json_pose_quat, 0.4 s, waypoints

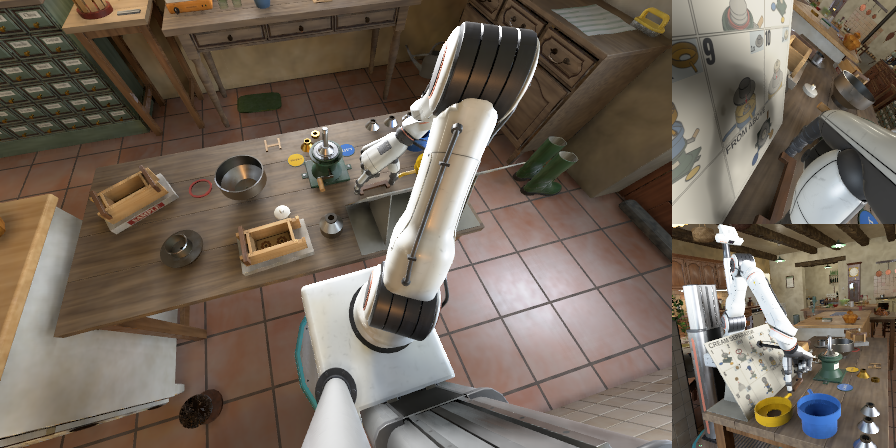R 488 -144 19, 0 0 -100, -4 100 0, 76, tips 21 0 177, 21 133 178, 9 62 92, -14 59 82, -31 59 74. Base. Camera 3 138 739, 46 -13 -88, -27 -96 0
{"arm": {"position": [0.488, -0.144, 0.019], "rotation": [0.002, -0.022, 1.000, 0.001], "gripper": 0.076, "thumb": [0.021, 0.000, 0.177], "index": [0.021, 0.133, 0.178], "middle": [0.009, 0.062, 0.092], "ring": [-0.014, 0.059, 0.082], "little": [-0.031, 0.059, 0.074]}, "base": [0.000, 0.000, 0.000]}

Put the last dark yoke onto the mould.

{"arm": {"position": [0.486, -0.139, 0.060], "rotation": [0.022, -0.031, 0.999, -0.009], "gripper": 0.062, "thumb": [0.021, 0.010, 0.178], "index": [0.022, 0.123, 0.179], "middle": [0.009, 0.063, 0.089], "ring": [-0.015, 0.061, 0.079], "little": [-0.030, 0.059, 0.073]}}
